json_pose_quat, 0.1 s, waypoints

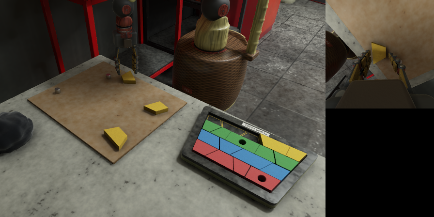R 436 -176 69, 1 0 -100, 87 -49 1, 60. Base. Camera 1138 609 709, -60 -49 -64, -65 76 2
{"arm": {"position": [0.436, -0.176, 0.069], "rotation": [0.004, 0.863, 0.505, 0.005], "gripper": 0.060}, "base": [0.000, 0.000, 0.000]}

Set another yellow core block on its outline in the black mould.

{"arm": {"position": [0.437, -0.175, 0.045], "rotation": [0.006, 0.861, 0.509, 0.003]}}
